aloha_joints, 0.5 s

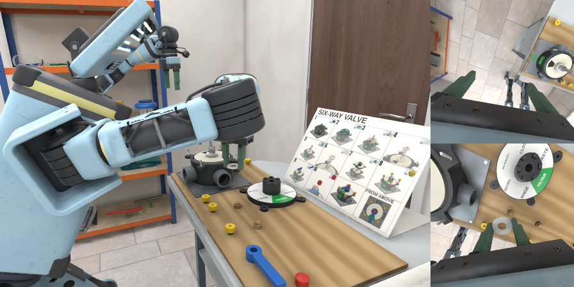R joints 139 40 -103 106 106 -86 34, 487 -181 141, 0 1 -100, 49 -87 -1, 39. L joints 154 48 -93 85 -67 115 -138, 489 317 345, 0 0 -100, 0 -100 0, 110. Torso joints 387. Base. Camera 59 -871 442, 45 85 -28, 88 -48 -3
[2.696, 0.835, -1.623, 1.483, -1.162, 2.012, -2.410, 1.00, 2.431, 0.703, -1.795, 1.854, 1.844, -1.504, 0.600, 0.35, 0.387, 0.000, 0.000, 0.000]

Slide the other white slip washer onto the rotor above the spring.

[2.697, 0.834, -1.622, 1.482, -1.162, 2.012, -2.411, 1.00, 2.469, 0.390, -1.720, 1.613, 1.945, -1.555, 0.682, 0.00, 0.387, 0.000, 0.000, 0.000]
